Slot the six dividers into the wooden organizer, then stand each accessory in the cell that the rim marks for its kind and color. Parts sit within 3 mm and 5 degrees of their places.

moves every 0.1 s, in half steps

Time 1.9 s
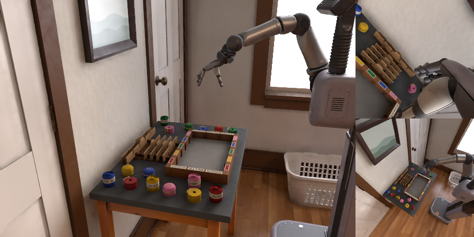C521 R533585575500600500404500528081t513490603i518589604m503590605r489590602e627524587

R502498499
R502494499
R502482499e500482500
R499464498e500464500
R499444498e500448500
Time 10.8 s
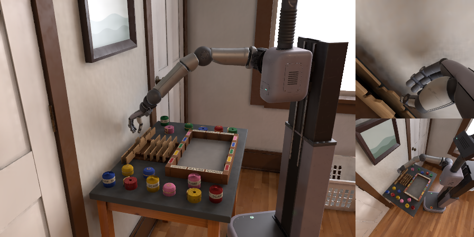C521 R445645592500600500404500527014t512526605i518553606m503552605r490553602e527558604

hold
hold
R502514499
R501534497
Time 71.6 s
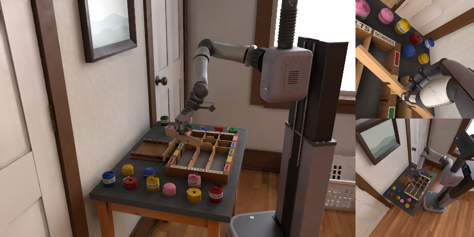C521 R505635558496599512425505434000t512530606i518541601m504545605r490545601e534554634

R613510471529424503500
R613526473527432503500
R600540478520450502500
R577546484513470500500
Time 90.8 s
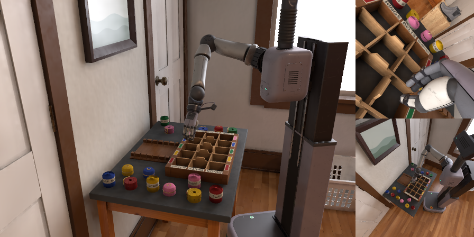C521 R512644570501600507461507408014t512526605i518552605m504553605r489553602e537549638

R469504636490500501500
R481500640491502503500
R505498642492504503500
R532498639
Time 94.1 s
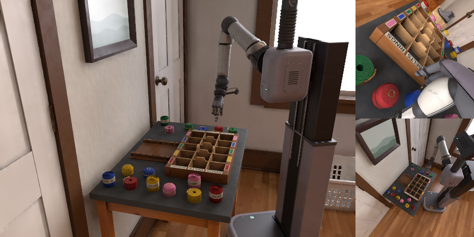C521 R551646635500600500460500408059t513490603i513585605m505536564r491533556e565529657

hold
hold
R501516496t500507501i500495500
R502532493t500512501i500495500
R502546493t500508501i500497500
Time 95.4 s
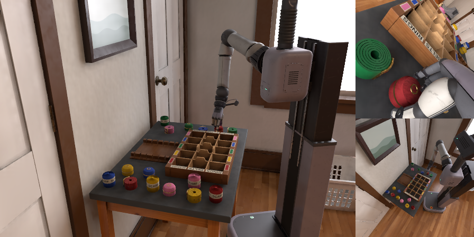C521 R552662634500600500459500409042t513503604i513577607m505536563r491534556e567545666

Ri500503498m500501500
Ri500503498
Rt500503500i500505499
Rt500510500i500498500m500500498r500500498
Rt500499500i500503498m500499500r500499500
hold
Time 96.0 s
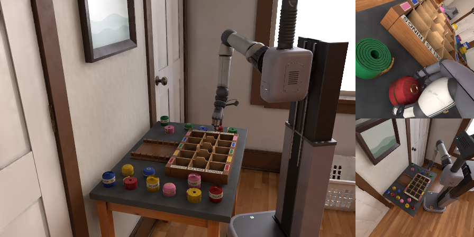C521 R552662634500600500459500409036t513508605i513577607m505537562r491534555e567546666

Rt500496500i500500499m500500501r500500501
Rt500504500i500490500
Rt500510500i500488500
Rt500504500i500490500
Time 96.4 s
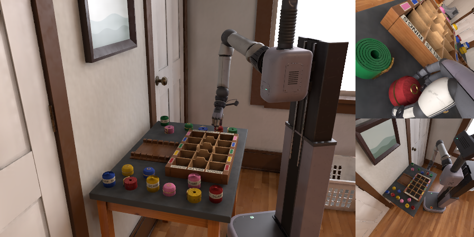C521 R552662634500600500459500409034t513507605i513571606m505537563r491534556e567545666

Rt500503500i500497500
Rt500499500i500499500
Rt500507499i500493499m500500498r500500499
Rt501514499i501486498m500500497r500500497
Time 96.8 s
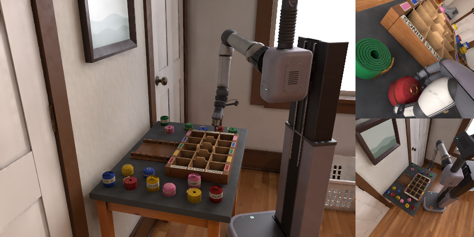C521 R552662634500600500459500409029t513510604i513567605m505537562r491534555e567545666

Rt501516498i501483497
R501484497m500500497
R501464497t501518497i502481496m500500497r500500498
R499432496i502482497r500500498e493430468
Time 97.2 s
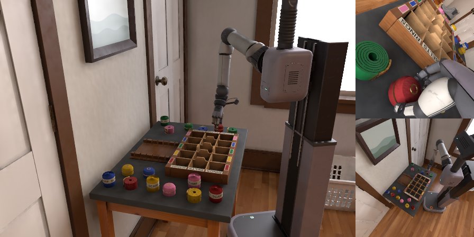C521 R552659634500600500459500409028t513511605i513566605m505537558r491534552e567543665

R495404493t501516497i502483497m500500497r500500498e493404449
R477402476500502500500t500515498i501484498r500500498
R449418452500506500500t500514498i501485498m500500497r500500498
R424448427500510500500t500513499i501486498r500501498
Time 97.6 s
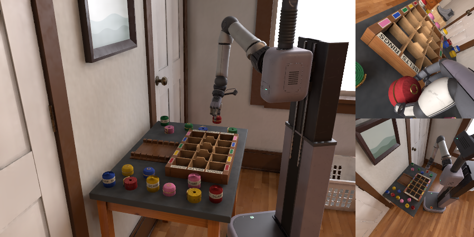C521 R547645630500600501457501410028t513511604i512566605m505537555r491534550e565529657

R406474414500512500500t500511499i501488498m500500498r500501498
R399490406500514500500t500509499i501490499m500501498r500501498e483524506
R396496403498514501500t500509499i501491499e480544515
R396498401498514501500t500508499i501492499r500501499
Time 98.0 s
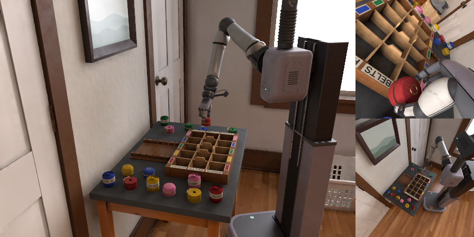C521 R530643615500600501451501413029t513510604i512566605m505538553r491535548e562530656

R396498401498514501500t500509499i501491499
R396498401500514500500t500510499i501490499
R394496403501514502500t500512499i501489499
R393496406501516502500
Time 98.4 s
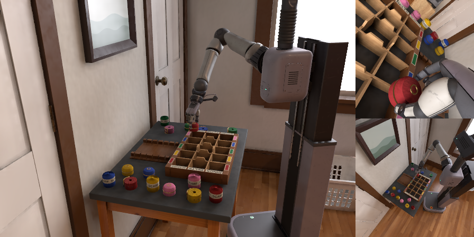C521 R514643599501600501445501416029t512510604i512566606m505538553r491536547e557543659

R392496409499516503500t501511499
R397496400499518503500t501510499i502490498
R405498391499518503500t500509499
R426498378499520503500i501491499
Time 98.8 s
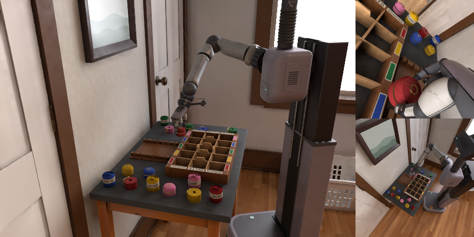C521 R497643583501600501437501422029t512510604i513566605m505538552r491536547e545551651

R448498368499522503500t501512499i501489499m500500501
R482500364499524503500t502517498i501485498
R516500365499526503500i501484497
R551498372499526503500t502516498
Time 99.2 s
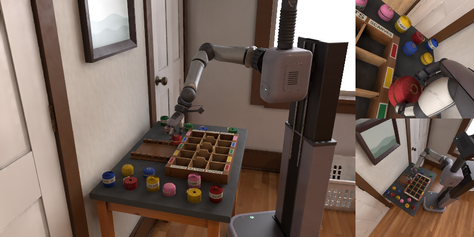C521 R494643561501600501427501431028t513511605i513566605m505538553r491536547e535559638

R577496382498524501500t501514498i501485497m500500499
R594496393498524501500t501513498i501487498
R606498402498522501500t500512499i501488499
R611498406498522501500t500511499i501489499
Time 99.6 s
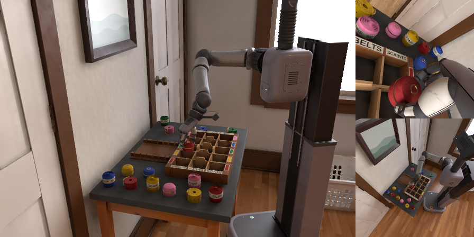C521 R509643544500600500419500442029t513511604i513566606m505538552r491536547e531565628

R615500409500520500500
R613504410500520500500t501509499i501490498
R610510413500516500500t501508499i501492499
R594516425500512500500m500500501
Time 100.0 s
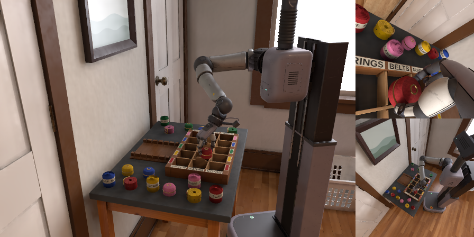C521 R527644530500600500413500451029t513510604i513566605m505538552r491536547e528571612

R573518443t501510499i501491499
R546514463t501514498i501487498
R525508481500502500500t501515498i501486497
hold
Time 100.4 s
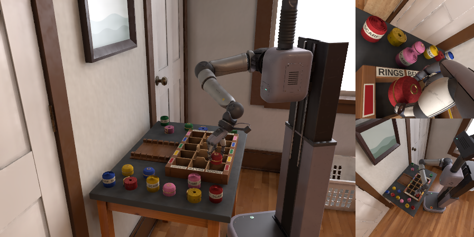C521 R535646523500600500412500453029t513511604i513566605m505538553r491536547e528575601

R504500499t500513499i501487498m500500499
hold
hold
R500500500t500512499i501488499
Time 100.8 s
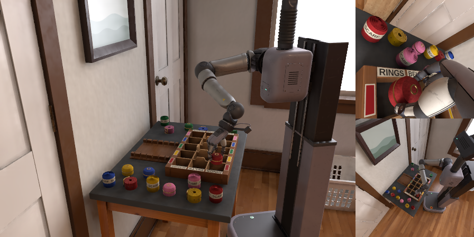C521 R535646523500600500412500453029t512510605i512566605m505538552r491536547e528575601

Rt501511499i502489499
R500514500
R501534502t501510499i501490499
R501554502t501511499e508536497
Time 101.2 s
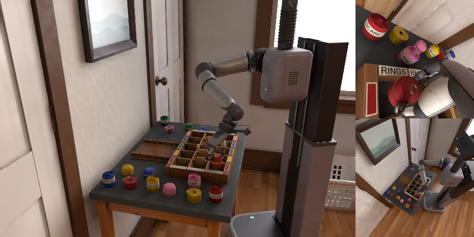C521 R535649524500600500412500453029t512510605i513566606m505538552r491536547e528576600

R501568502t501512499i501488498e511544494
R500564500i501488498e511542494
R502552499
R502532499t501511499
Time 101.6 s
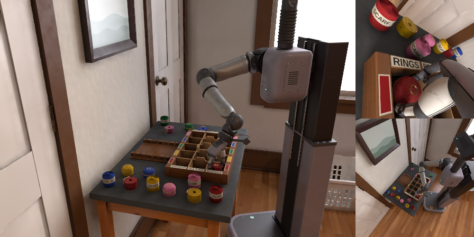C521 R535659524500600500412500453029t513510605i513566605m505538552r491536547e530583599

Ri501489499
hold
Ri501490499
Rt501510499
Ri501491499
Rt500506499i500494499
R500500500t500501500i500498500
R500498500t500499500i500501500
R500496500t500498500i500502500
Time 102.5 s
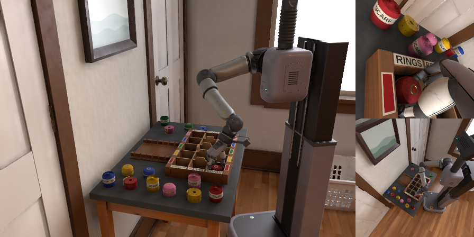C521 R535660524500600500412500453031t513509604i513567606m505538552r491536547e530584599

R500490500t500497500i500504500
R502478499t500494500i500506500m500500501r500500501
R502462499t500495500m500499505r500499504
R502438499t500498500r500498505
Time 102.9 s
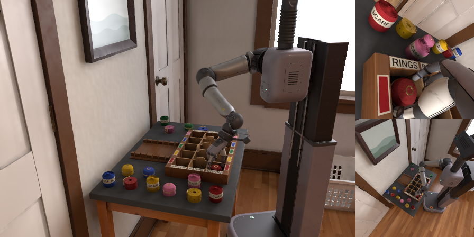C521 R535656524500600500412500453038t512504605i513573606m505537555r491535549e530582600

R495426510t500501500m500500505r500498506
R482434545500498500500m500500505
R467454581500494500500m500500505r500500503e494454597
R446476608500490500500e504460621
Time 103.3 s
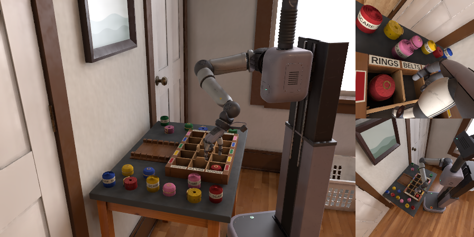C521 R531647532500600500413500451037t513505605i513573606m505537561r491534555e528574607

R433490617500488500500e515462635
R424496617500486500500
R420498617500486500500
R420498617500484500500
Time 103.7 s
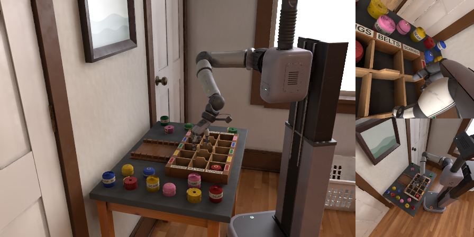C521 R519646551500600500417500445037t513505605i513573606m505537562r491534555e531568629

R421500619501484502500
R426500621501484502500
R432500626500484500500
R441498629500484500500
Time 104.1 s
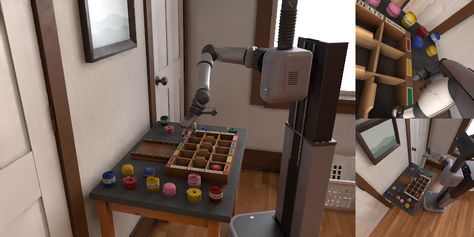C521 R507646571500600500422500437037t513505605i513573606m505537562r491534555e539562645

R451498633500484500500
R463498636500482500500
R476498638500482500500
R487498640500480500500
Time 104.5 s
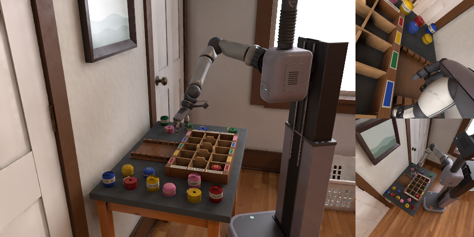C521 R501647594501600500429500429037t513505605i513573606m505537562r491534555e548554655

R498498640501482502500
R510496645501482502500e509416476
R523496645501484502500
R536498644502482499500
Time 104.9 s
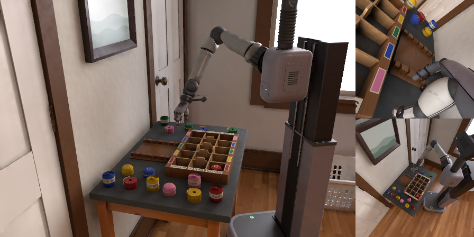C521 R502646617499600499437499422037t513505605i513573606m505537562r491534555e551541653

R544498639502482499500
R547498636502482499500
R546498626502482499500e520496516
R538500603501486497500e516504516
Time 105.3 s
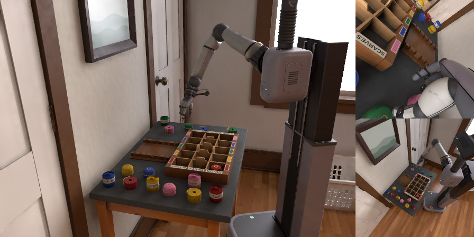C521 R509646639499600500445499416037t513505605i513573606m505537562r491534555e554537654

R528500575501490497500
R516500541
hold
hold
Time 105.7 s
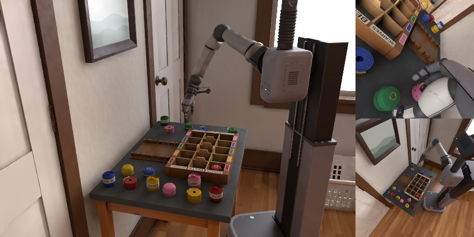C521 R512646646500600500448500415037t513505605i513573606m505537562r491534555e555538655

hold
R500518500t500497500i500503500
R498538501
R498564501t500497500
R498576501
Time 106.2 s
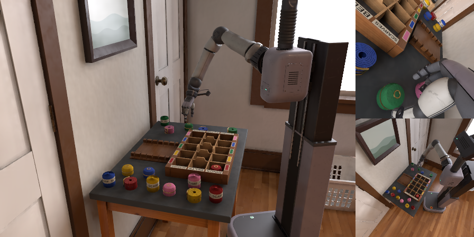C521 R511651646500600500448500415041t512503605i513576606m505537562r491534555e554542656

R500572500
R501556497
R501534497
hold
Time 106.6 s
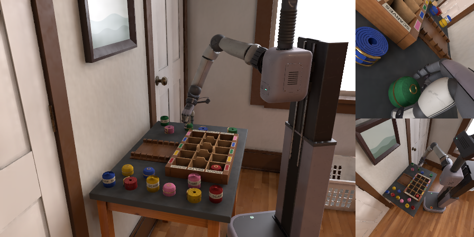C521 R511662646500600500448500415042t512502605i513576606m505537562r491534555e552551657

hold
hold
hold
Rt500508500i500493500
Rt500501500i500499500
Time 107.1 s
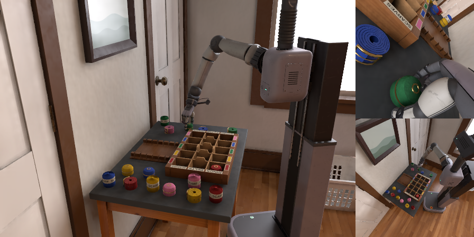C521 R511662646500600500448500415037t512505605i513573606m505537562r491534555e552552658

Rt500507500i500494500m500500499r500500499
Rt500503500m500500501r500500501
Ri500497500m500500501
Rt500503500i500497500m500500501r500500501
Rt500503500i500496500
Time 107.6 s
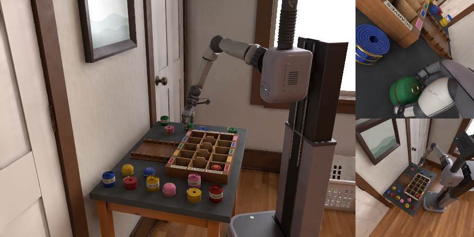C521 R511662646500600500448500415030t512510605i513569606m505537563r491534556e552552658

Rt500499500i500499500
Rt500506499i500494499m500500499r500500499
Rt501513498i501488498m500500497r500500497
Rt501518497i501484497
Rt501516498m500500497
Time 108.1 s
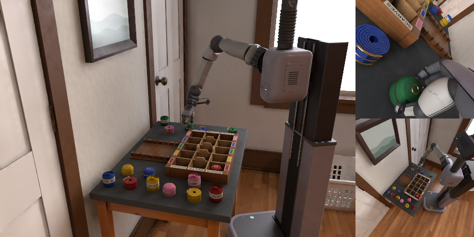C521 R511662646500600500448500415028t513512604i513567605m505537561r491534553e552552658

R502486499t501518497i502482497m500500497r500500498e508492506
R502466499i502483497r500500498
R501438497t501516498i502484498m500500497r500500498
R502410495500498500500t501515498i501486498r500500498
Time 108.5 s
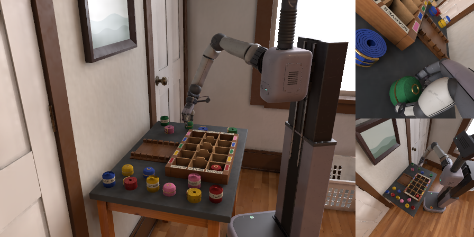C521 R511658646500600500448500415027t512512604i513566605m505537557r491534551e553548658

R503402473500490500500t501514498m500500497r500500498
R508414438500478500500t501513498i501487498r500501498e505420465
R513440404502464499500t500512499i501488499m500500498r500501498e485438452
R519468379502456499500t500511499i501489499m500501498r500501498e469456441
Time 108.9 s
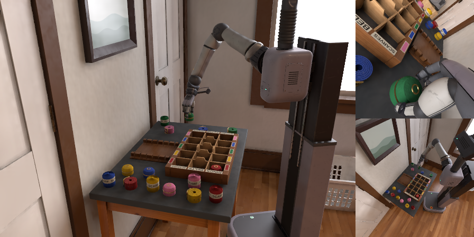C521 R512644639500600500456500410027t512512604i513567605m505537554r491535549e554536653

R521486366500450500500e459472438
R527496359500448500500r500501499e460482440
R532498360500448500500r500501499e461490442
R539498362500448500500e464492440
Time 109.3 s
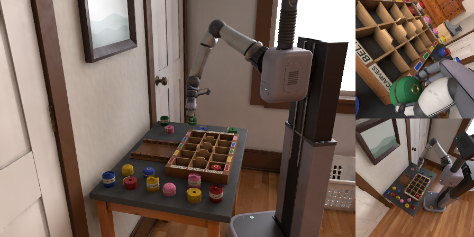C521 R516643617500600501483501401028t512512604i513567605m505538553r491536547e547532643

R546498365499450498500e466494440
R555498366497452499500e467494435
R561498371498452501500e467492423
R568498373498454501500e470492419
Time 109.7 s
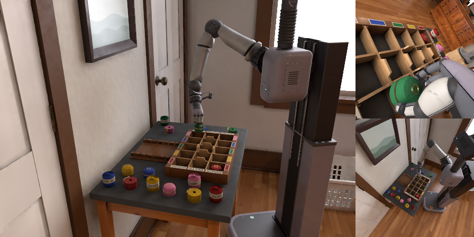C521 R524643595500600500511500401028t512512604i513567605m505538553r491536547e542530632

R573498375500454500500e472498421
R575498376500456500500
R574502379500458500500
R573510381500464500500
